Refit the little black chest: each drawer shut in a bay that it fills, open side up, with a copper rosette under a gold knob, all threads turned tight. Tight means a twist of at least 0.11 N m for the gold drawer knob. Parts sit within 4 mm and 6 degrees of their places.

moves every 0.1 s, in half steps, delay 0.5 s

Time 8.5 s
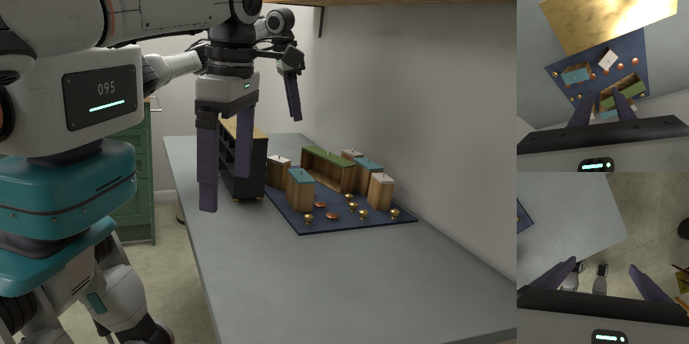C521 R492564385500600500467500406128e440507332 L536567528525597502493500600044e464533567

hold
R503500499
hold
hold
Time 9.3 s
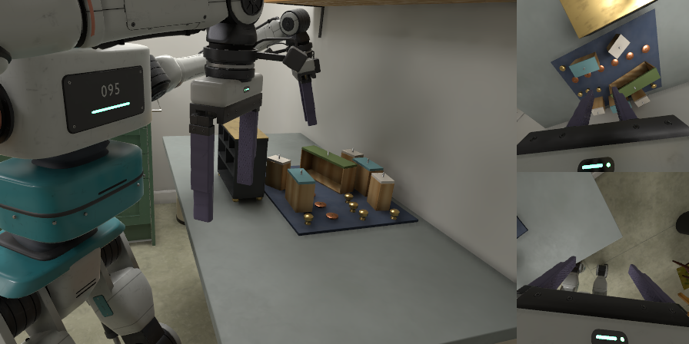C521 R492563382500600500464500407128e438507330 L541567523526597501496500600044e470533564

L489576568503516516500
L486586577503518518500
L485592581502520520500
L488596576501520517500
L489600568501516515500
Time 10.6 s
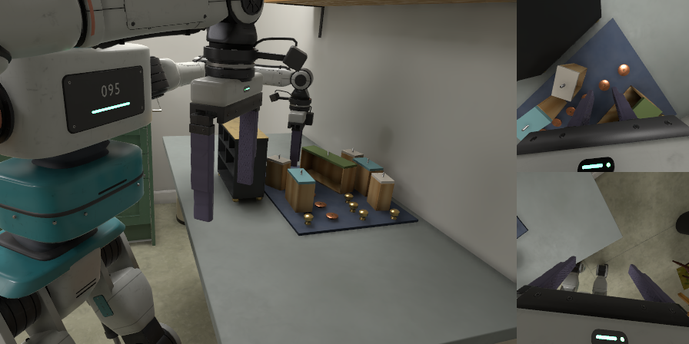C521 R492563382500600500464500407128e438507330 L535613555500600500523500597044e462541567

hold
L500510500
L497520501
L497522501
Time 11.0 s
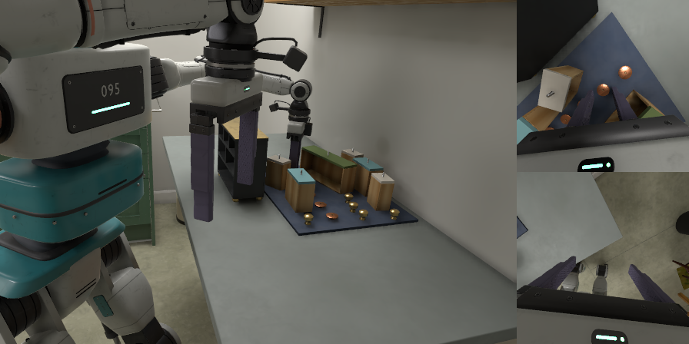C521 R492563382500600500464500407128e438507330 L535618555500600500524500597044e462541567

L499516502
L500508500
hold
hold
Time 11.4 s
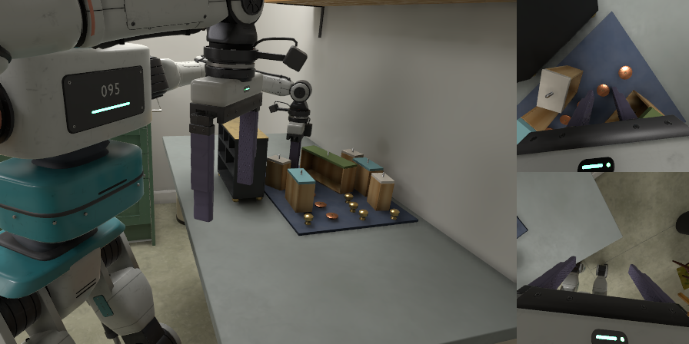C521 R492563382500600500464500407128e438507330 L535619555500600500524500597044e462541567

hold
L500500500500500500478
hold
hold
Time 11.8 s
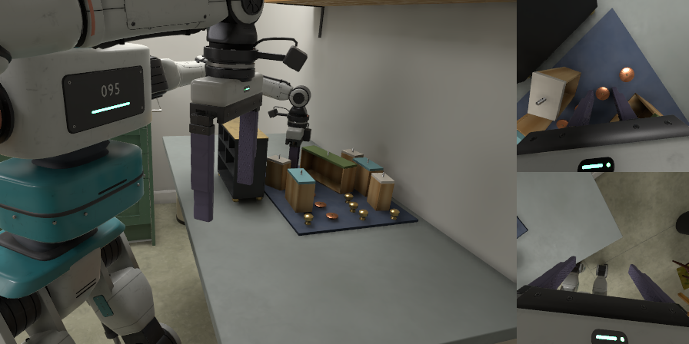C521 R492563382500600500464500407128e438507330 L535622555500600500524500597044e462541567

hold
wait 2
L500488500
L500468500
L500438500
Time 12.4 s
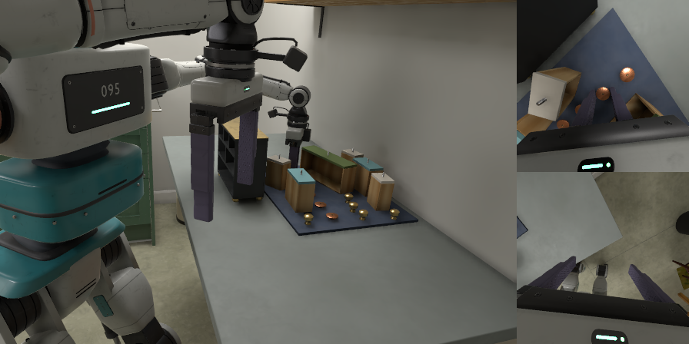C521 R492563382500600500464500407128e438507330 L535622555500600500524500597031e462541567

L502408501500498500500e496504499
L516396501500480500500
L540402500502452501500
L563428499501426503500
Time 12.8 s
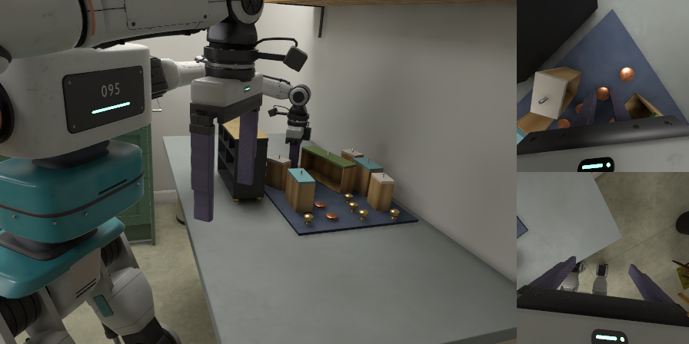C521 R492563382500600500464500407128e438507330 L535619555500600500524500597031e461541568

L580466500499406502500e575450457
L584492501500400500500e574454452
L582496501503406497500e567464448
L563506499503428499500
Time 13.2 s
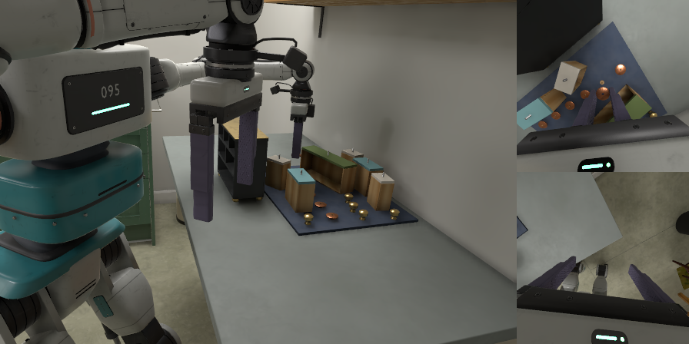C521 R492563382500600500464500407128e438507330 L539598555501600500506500600031e465539566

L540516500501456498500
L518520502501478498500
L508512502501492498500
L504504501501498498500
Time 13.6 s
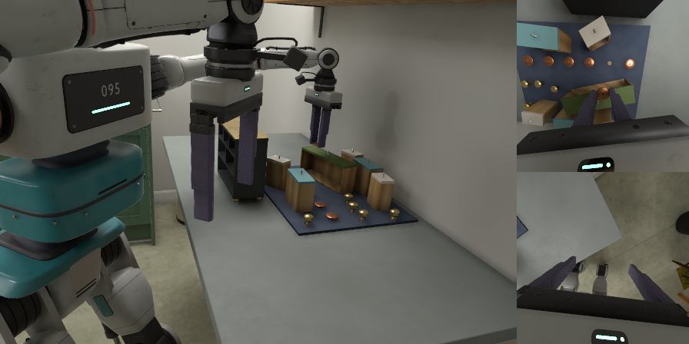C521 R492563382500600500464500407128e438507330 L557593555499600500438500578031e482530555

hold
hold
hold
hold
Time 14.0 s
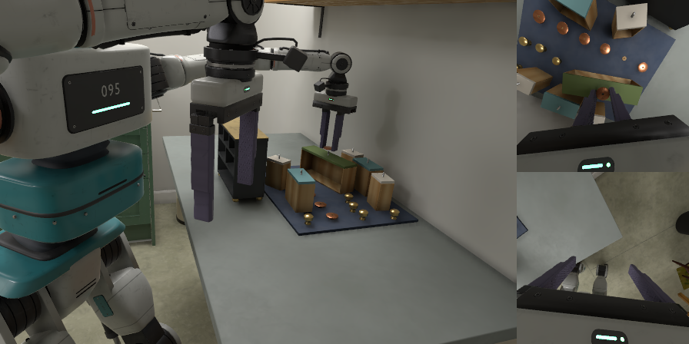C521 R492563382500600500464500407128e438507330 L562596555500600500422500563031e487529551

hold
L498502499
L499502497
L499502497
L499504497497500501500
L500508500
L500510500
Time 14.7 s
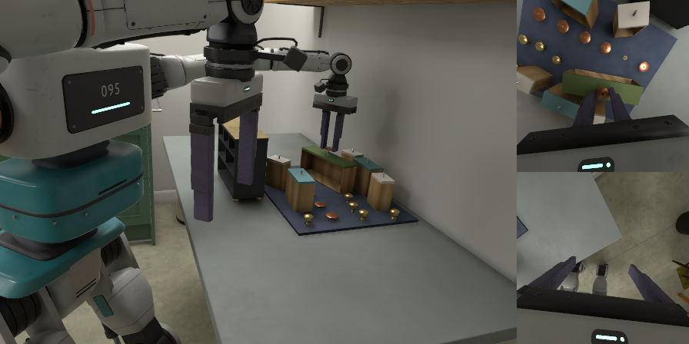C521 R492563382500600500464500407128e438507330 L562596555500600501422500563031e487529551

L500510500
L500510500
L500510500
L500512500
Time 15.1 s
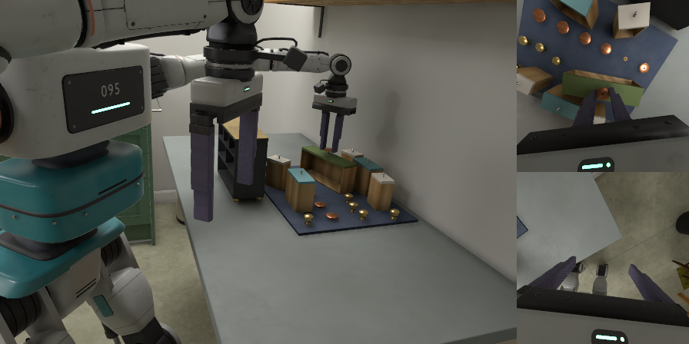C521 R492563382500600500464500407128e438507330 L562597555500600499422500563031e487530551

L500508500
hold
hold
L500500500500500500512
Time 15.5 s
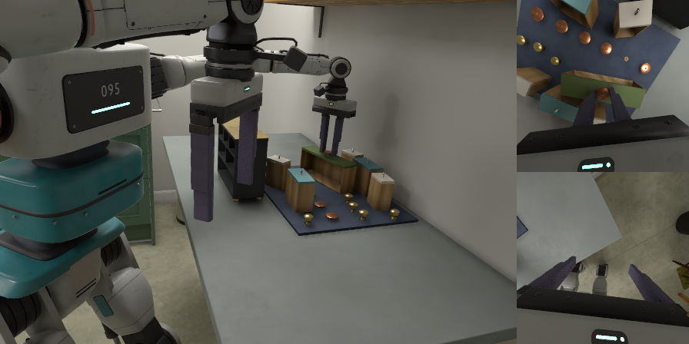C521 R492563382500600500464500407128e438507330 L562600555500600499422500563031e487531551

hold
hold
hold
hold
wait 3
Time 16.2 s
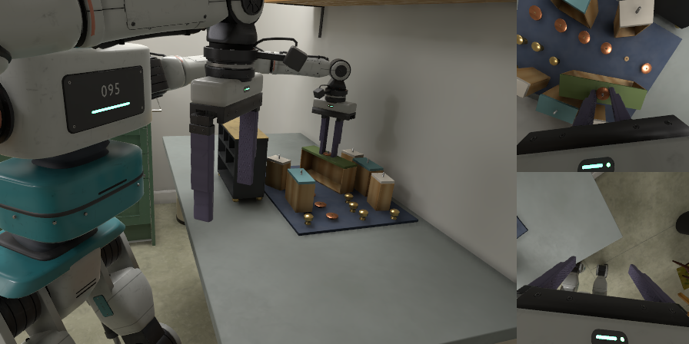C521 R492563382500600500464500407128e438507330 L562600555500600500422500563032e487531551

L501480498500498500500
L502460492500492500494
L510448468500476500500
L517448440502454501500
L525464414502434501500e528474465
L532488395500420500500e533478456
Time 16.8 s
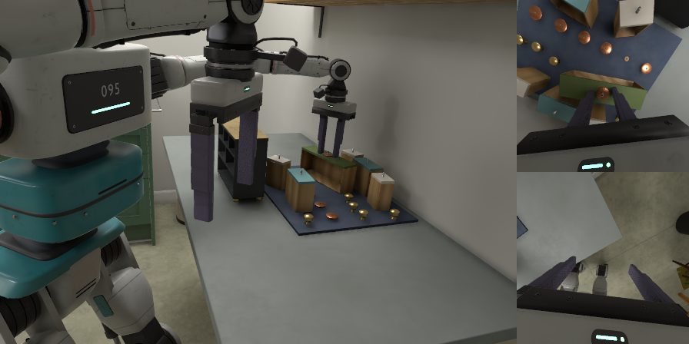C521 R492563382500600500464500407128e438507330 L562599555500600500422500562043e487530551

L533504389500414500500
L532520395500416500500
L525550414498432499500
L518580437498450499500
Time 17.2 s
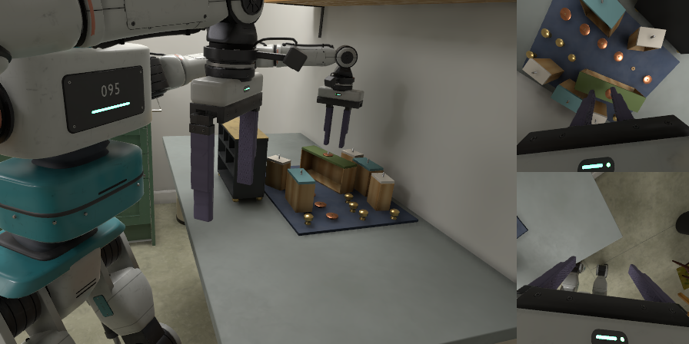C521 R492563382500600500464500407128e438507330 L566589543500600500406500533037e491526546

L510592468498472499500
L503588490e508528494
L502566501
L500540500
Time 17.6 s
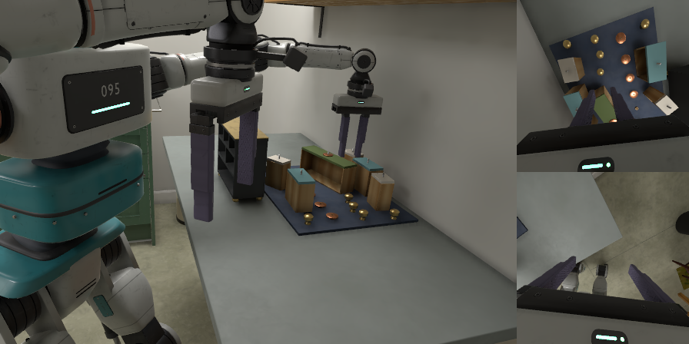C521 R492563382500600500464500407128e438507330 L573594520500600501403500474037e499526535

L500520500
L499508502
hold
L500500500
